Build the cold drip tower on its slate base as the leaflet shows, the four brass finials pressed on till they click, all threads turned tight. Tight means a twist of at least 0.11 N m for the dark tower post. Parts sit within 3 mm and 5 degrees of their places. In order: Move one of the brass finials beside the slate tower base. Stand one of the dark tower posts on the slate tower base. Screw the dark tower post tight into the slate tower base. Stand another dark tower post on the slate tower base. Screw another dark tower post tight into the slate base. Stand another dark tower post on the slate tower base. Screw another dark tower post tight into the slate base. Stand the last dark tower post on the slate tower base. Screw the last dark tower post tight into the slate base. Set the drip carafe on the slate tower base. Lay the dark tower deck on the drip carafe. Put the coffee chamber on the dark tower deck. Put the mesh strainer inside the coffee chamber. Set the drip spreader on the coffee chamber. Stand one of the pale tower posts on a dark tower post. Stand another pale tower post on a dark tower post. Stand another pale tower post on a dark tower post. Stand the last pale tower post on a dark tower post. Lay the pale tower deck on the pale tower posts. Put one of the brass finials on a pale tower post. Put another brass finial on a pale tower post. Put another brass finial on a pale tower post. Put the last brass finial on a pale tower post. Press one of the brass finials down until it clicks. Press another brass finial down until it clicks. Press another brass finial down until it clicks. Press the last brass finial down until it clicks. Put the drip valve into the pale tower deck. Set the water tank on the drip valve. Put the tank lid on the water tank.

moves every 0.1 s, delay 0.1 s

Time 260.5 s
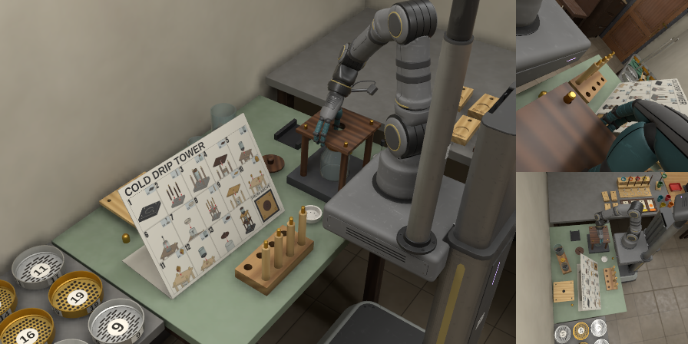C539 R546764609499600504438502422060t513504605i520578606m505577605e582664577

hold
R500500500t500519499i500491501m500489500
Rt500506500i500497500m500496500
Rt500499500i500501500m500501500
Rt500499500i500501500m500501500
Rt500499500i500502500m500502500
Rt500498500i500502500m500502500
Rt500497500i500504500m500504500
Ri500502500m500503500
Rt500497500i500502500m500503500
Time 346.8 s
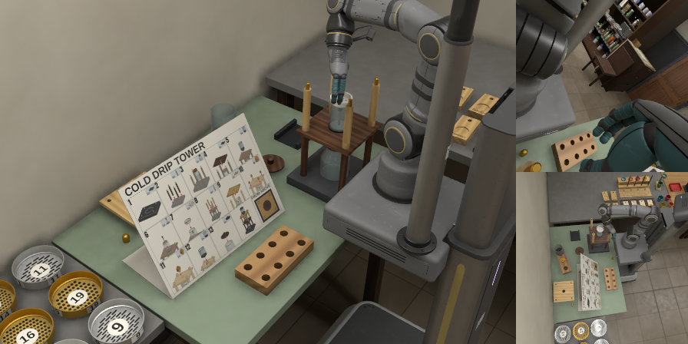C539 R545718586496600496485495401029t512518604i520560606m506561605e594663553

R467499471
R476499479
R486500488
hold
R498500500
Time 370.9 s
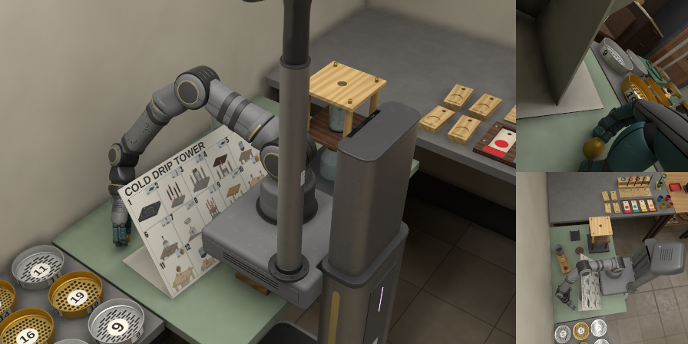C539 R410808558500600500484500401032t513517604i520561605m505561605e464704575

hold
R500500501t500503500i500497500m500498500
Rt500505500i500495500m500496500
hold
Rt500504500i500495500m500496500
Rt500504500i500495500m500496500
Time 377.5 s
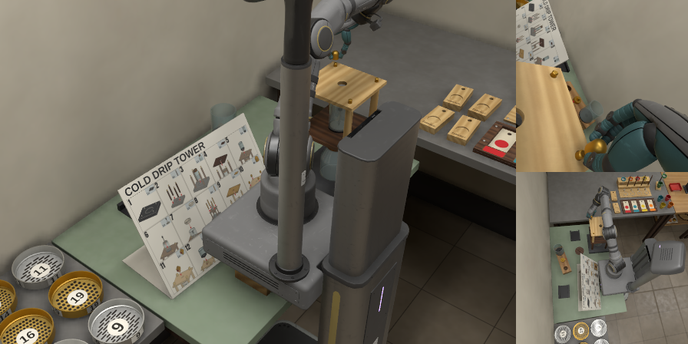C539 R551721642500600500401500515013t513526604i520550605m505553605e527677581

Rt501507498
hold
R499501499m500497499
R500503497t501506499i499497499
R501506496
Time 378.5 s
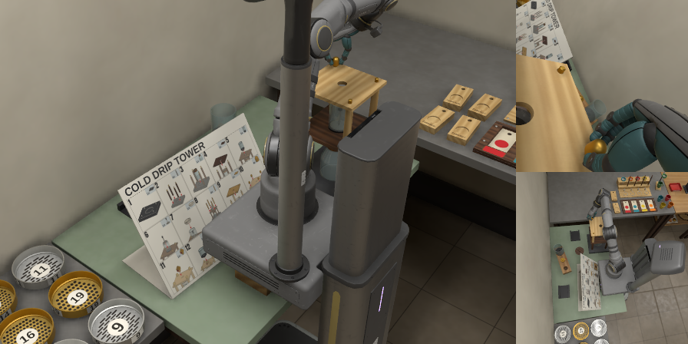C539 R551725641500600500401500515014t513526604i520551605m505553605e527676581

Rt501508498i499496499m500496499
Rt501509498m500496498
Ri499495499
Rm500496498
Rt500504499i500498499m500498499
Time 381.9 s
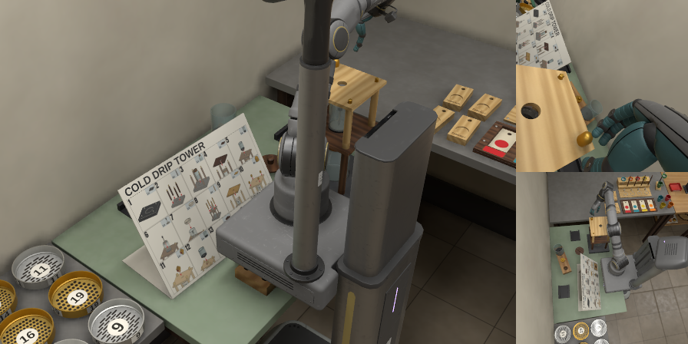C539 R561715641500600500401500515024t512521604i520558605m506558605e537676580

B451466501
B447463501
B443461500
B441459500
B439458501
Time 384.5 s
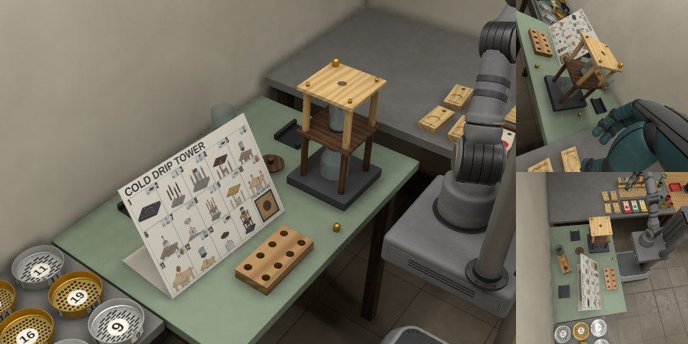C539 R655713634500600500401500516029t512519604i520560605m506560605e632675573

R472454483500509499500
R469449480499510499500
R468447480499510499500
R468446480499510499500
R467446480500510499500
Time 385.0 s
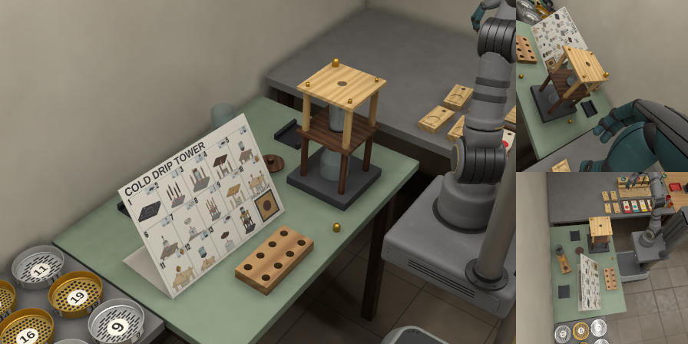C539 R643694627502600499404502528032t512517604i520562605m506562605e627667561

R466447479499511499500
R464450477499512500500
R461454476499513500500
R456461473499514499500
R452468471499515499500
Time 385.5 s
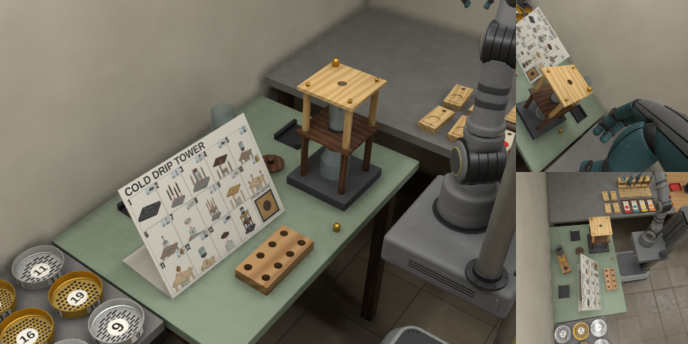C539 R628671617503600498411503545032t512517604i520562605m506562605e624664548

R449477468499516499500
R447484467499517499500
R446491466498518499500
R445496466498518499500
R444499466498518500500
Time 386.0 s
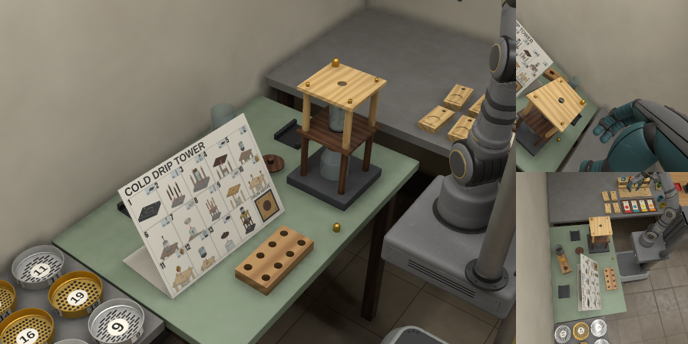C539 R607661602505600496424506565032t512517604i520562605m506562605e625663530

R444500466498518499500
R444500466498519499500
R445500466498519499500
R445500466498518500500
R445500466498518500500e486500498
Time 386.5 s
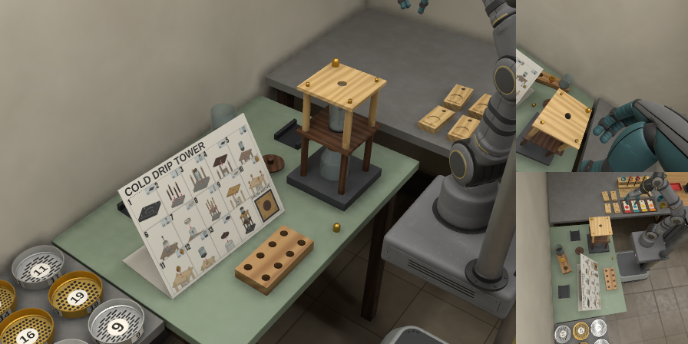C539 R582661587505600492446510584032t512517604i520562605m506562605e624664520

R445504466498518500500
R447511468498519499500
R452524470498518499500
R459536475498516500500
R470549482498514500500
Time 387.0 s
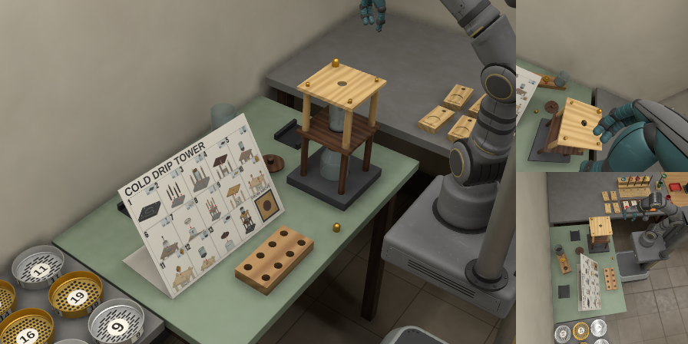C539 R559664571504599489471512595032t512517604i520562605m506562605e618664521

R481557489498511500500
R491563495499508500500
R497564499499506501500
R500565501499505501500e511507483
R500564502499505501500e510505489
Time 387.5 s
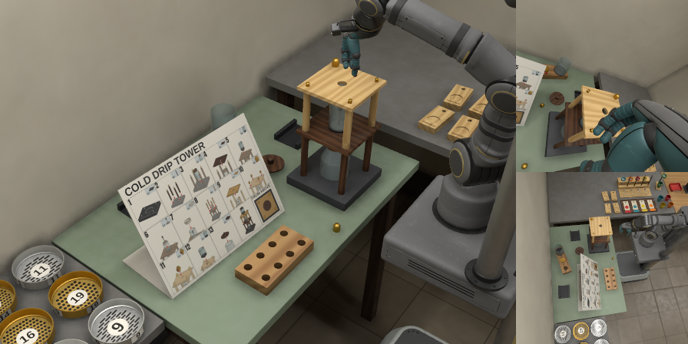C539 R550689566502599486487514598032t512517604i520562605m506562605e620667512

R500565502499505500500e508502495
R500565501500505500500e504501497
R500565501500505500500
R500565501500505500500
R500565501499505500500
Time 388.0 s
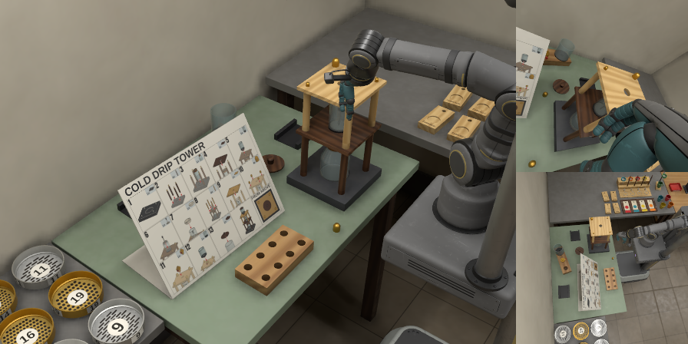C539 R550718566501599485495515599032t512517604i520562605m506562605e623668509

R500565501499506500500
R501565501499506500500
R501564502499505500500
R501564502499505500500e472496521
R500564501500505501500e465500518
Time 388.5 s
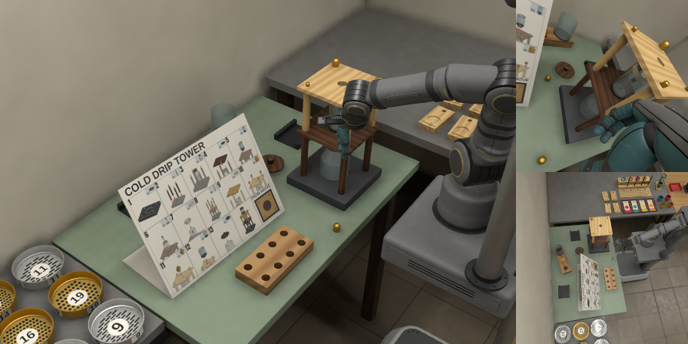C539 R550747566500599484503516599032t512517604i520562605m506562605e616666514

R499562501500505501500e457507504
R498562500500505501500e451516492
R499563501499505501500e445525484
R500563501499505500500e446530486
R501545501
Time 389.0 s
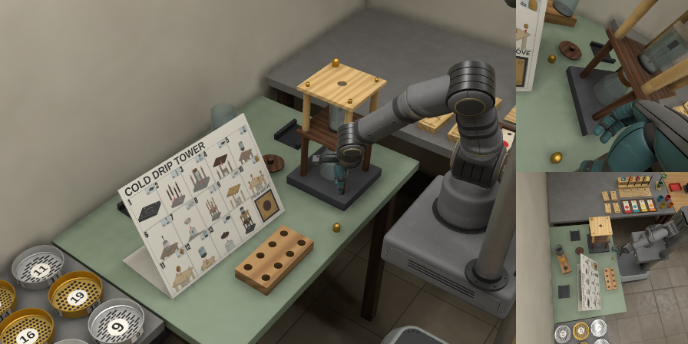C539 R550775566498599484511516598032t512517604i520562605m506562605e597670515

R501523501
hold
hold
hold
hold
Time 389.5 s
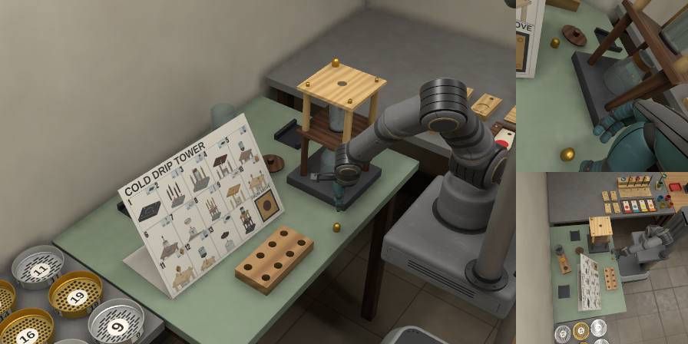C539 R550787566498599484514517598032t512517604i520562605m506562605e587677513

hold
R501500501
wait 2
R500517501500501500500
R500533501499502500500
R501538502
R500529502
R501515501
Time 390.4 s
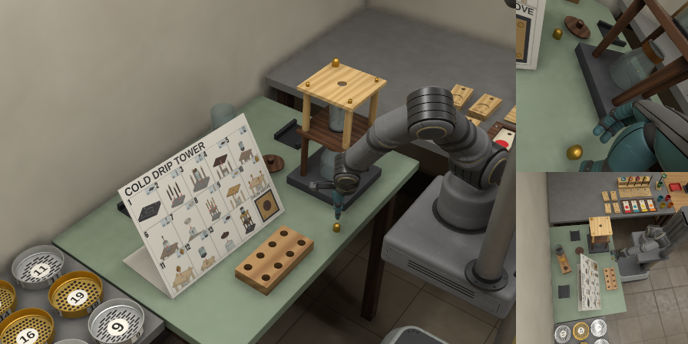C539 R550796566498599483515517597032t512517604i520562605m506562605e580682513

hold
hold
hold
R500503501
R500508502
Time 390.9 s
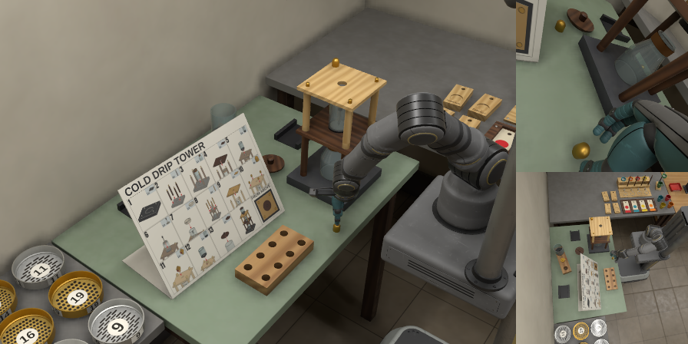C539 R550800566498598483515517597032t512517604i520562605m506562605e578684513

R501515502
R501519502500501500500
R501518501
R501514501
R500508501
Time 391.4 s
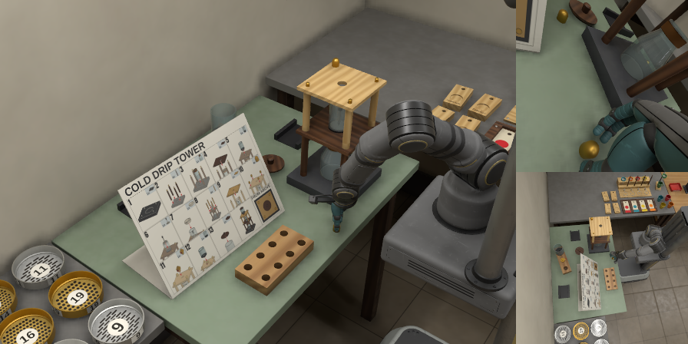C539 R551806566498598483516517597032t512517604i520562605m506562605e573689513

hold
R500501501
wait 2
Rt500505500i500495500m500495500
hold
Ri500495500m500495500
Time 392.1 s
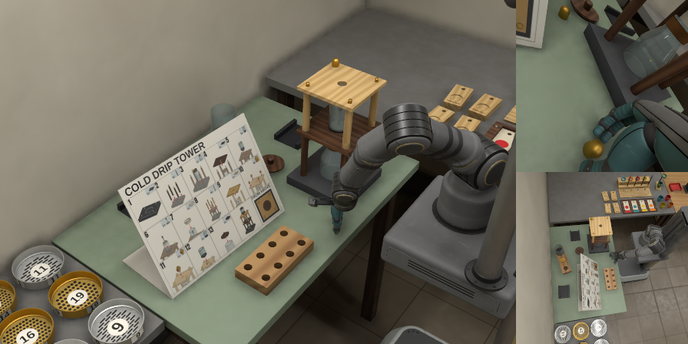C539 R551808566497598483516517597030t512518604i520561605m506561605e572691513

Rt500504500i500495500m500495500
Ri500495500m500495500
Rt500503500
Rt500499500i500499500m500499500
Rt501513496i499494498m499494497
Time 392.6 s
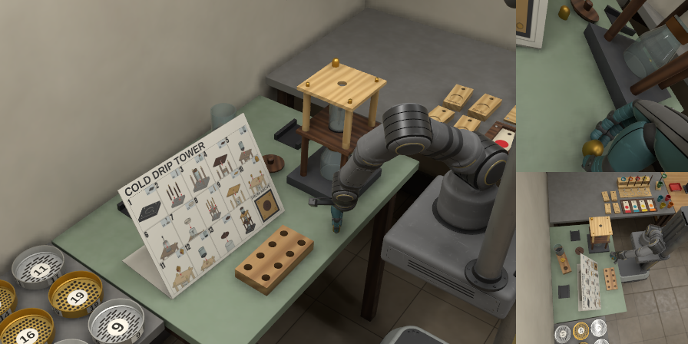C539 R551808566497598483516517597017t512523604i520553605m506553606e572691513

Rt502520493i499491496m499491495
Rt502516495i499493498m500493497
R500496501t502516495i499492497m500492497
R500490501t502518494i498490497m500491497
R501477500500499501500m499491496
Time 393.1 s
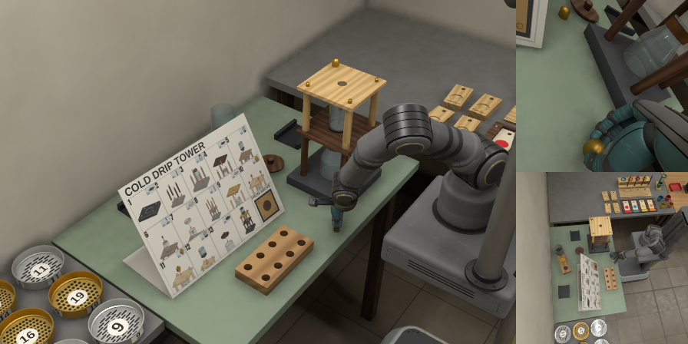C539 R550808566497598483516517597013t513527603i520552605m505552605e572690513

R501463500i498489497m499490496
R500449500500497500500t501516495i498490497m500491497e537464500
R500440501500496500500t501514495i498491497m500492497e546461503
R500435501500495500500i499492497e553461508
R501434500500495500500t501511497i499493498m500494498e558464513
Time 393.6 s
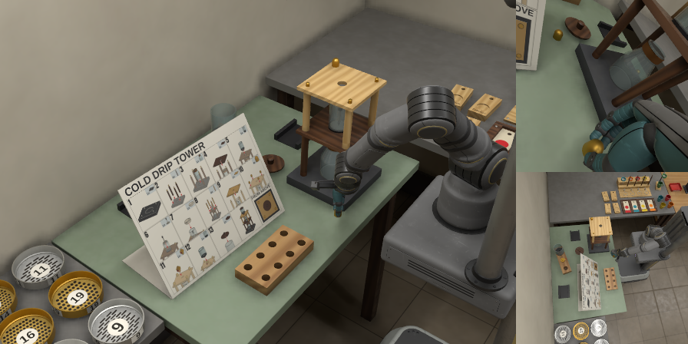C539 R550791566497598483513517598012t513526604i520552605m505551605e584678513

R501435500500495499500t501509497i499495498m500495498e559468520
R501439500500495499500t500507498m500496498e555476519
R502441501500495499500t500505499i499496499m500497499e547487506
R501440501500495499500t500506499e541495492
R500435500500495500500t501510497i499494498m500495498e536502481
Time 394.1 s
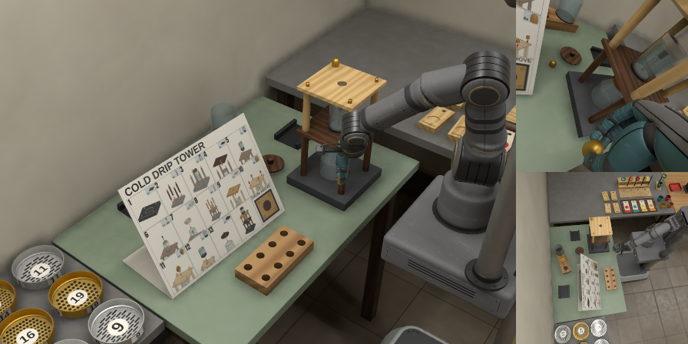C539 R551763566498598483506517598014t512525604i520552605m505552605e609666519

R500432500500494500500
R499431501500494500500t500508498i499495499m500496499
R498432505500493500500
R495435512501491500500i499495498m500496498
R490441524501488500500i499496498
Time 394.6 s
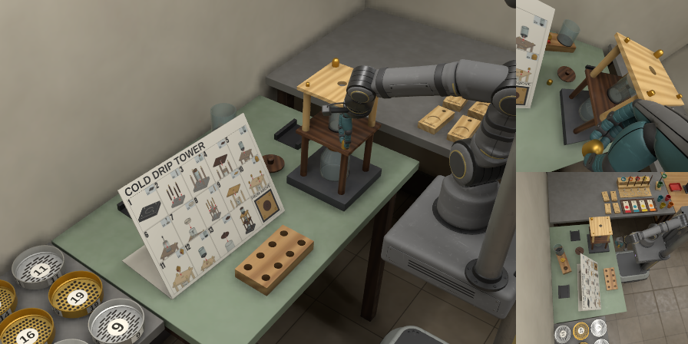C539 R551734566500598483497517598014t512525604i520552606m505552606e621667512

R485450537500484500500t500505499i500497499m500497499
R480465550500482500500
R477479558500481500500t501509498i499495499m500496499
R476491562501481500500t501508498i499496499m500496498
R476497562501481500500t501506498m500497498
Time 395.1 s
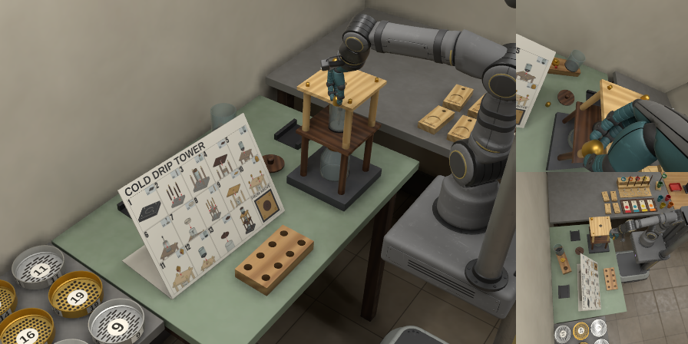C539 R544714582504598483475517595014t512525604i520552605m505552606e618664525

R476501561501481500500t500504499i500497499m501498499
R477504558500482501500
R478509553500484501500t500506499i499497499
R482513544500486501500t501508498i499496499m500497499
R487516529501491501500t501507498
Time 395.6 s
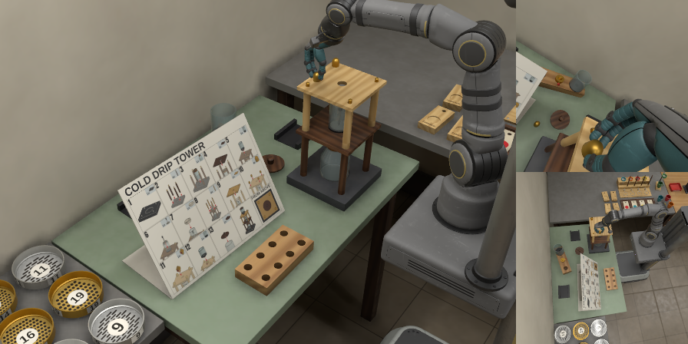C539 R534715608509598485449518584014t512525604i520551605m506552605e611665551

R493515515501495501500i499497499
Rt501505499
hold
Rt501506499i499496499
R500500501t501507498
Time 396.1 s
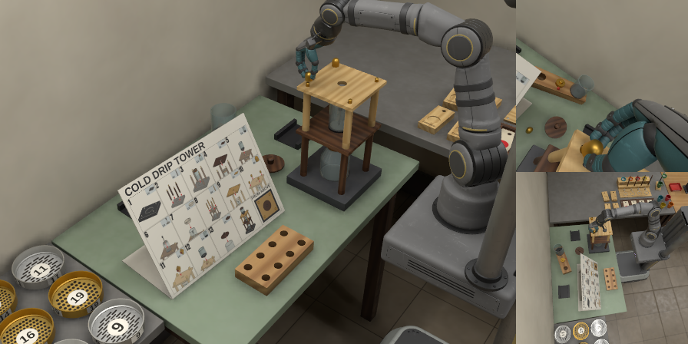C539 R531720616510599486442517580014t512525604i520552605m506552605e608668558

hold
R500501501t501505499i500497499
R499502502
R498505503t500506499
R498508503
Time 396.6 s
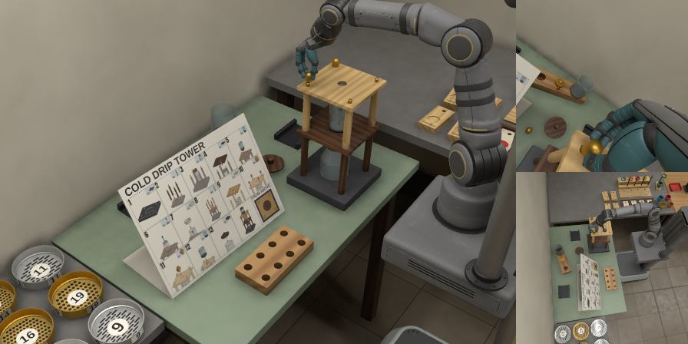C539 R531720616509599486442517580014t512525604i520552605m506552605e608668558

R499510502
R500510501t500504499m500498499
R500508501t501503499i499498499m500499499
R500505501t501502499
Rt501503499
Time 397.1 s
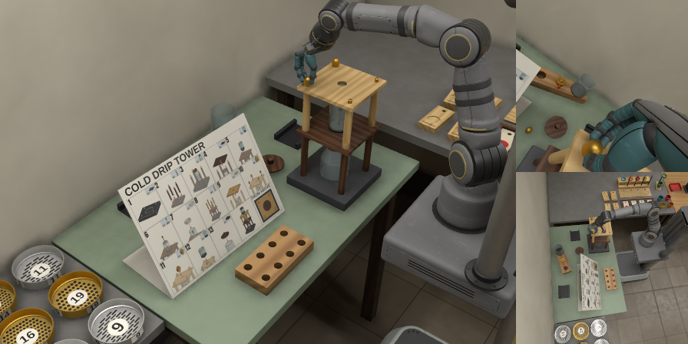C539 R530724617510599486442517580015t512525604i520552605m506552605e607668559

Rt501507498i500497499m500497499
Rt501513497i499495499m499495499
Rt502519494i499491497m499492497
Rt502520493i498490497
Rt501516495i498491497
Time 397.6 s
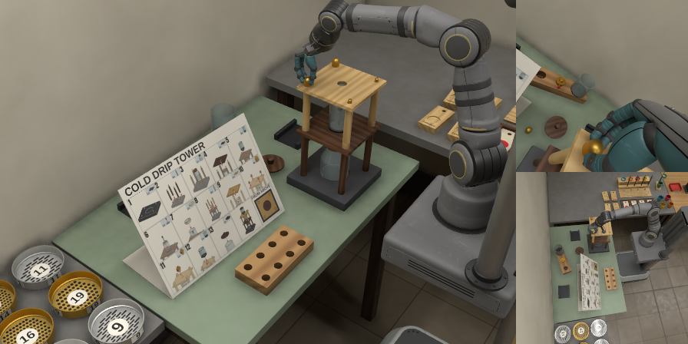C539 R530725617509599486442516580013t513526604i520552605m505551605e607668559

Rt501507498i499496499m500497499
Rt500499500i500501500m500501500
Rt500499500
Rt500498500i500502500m500502500
Rt500498500i500503500m500503500
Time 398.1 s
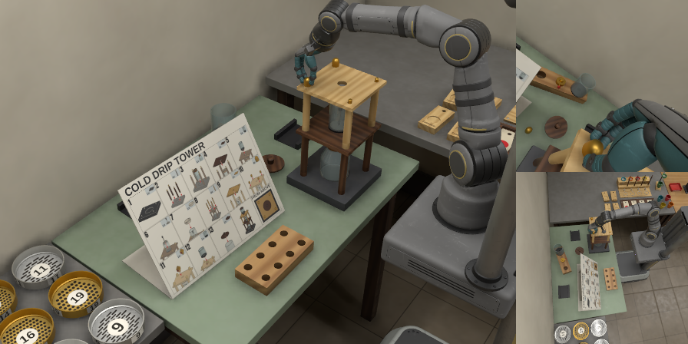C539 R530725617509599486442516580016t512524604i520553605m505552605e607668559

Rt500496500i500504500m500505500
Rt500493500i500508500m500508500
Rt500495500
hold
hold
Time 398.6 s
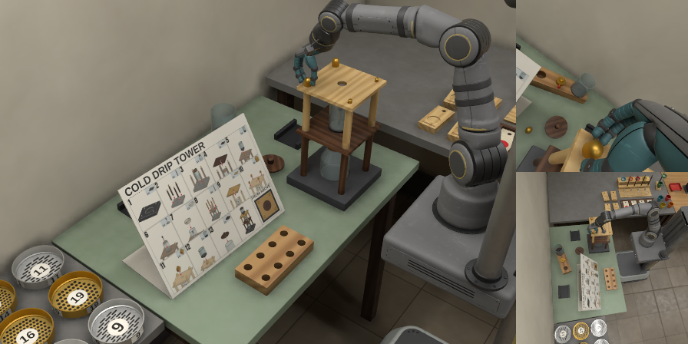C539 R530725617509599486442517580029t512518604i520560605m505560605e607668559

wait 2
R500499500
hold
R500494500
R500488501
R500476501
R500464501500499500500
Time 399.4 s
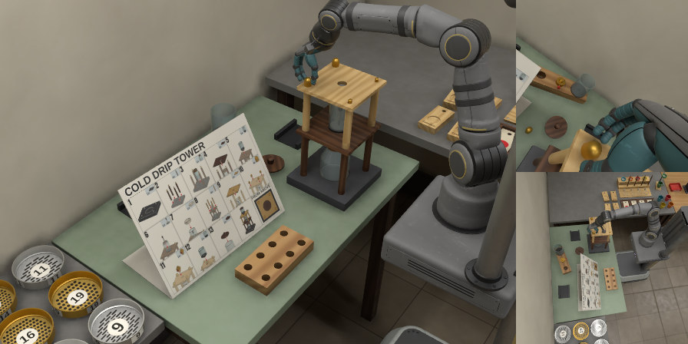C539 R530723617509599486442517580031t512517604i520562605m505561605e608668559

R500451500501498500500
R500442500501497500500
R500437500502497500500
R500435501502497500500
R506437506503495500500
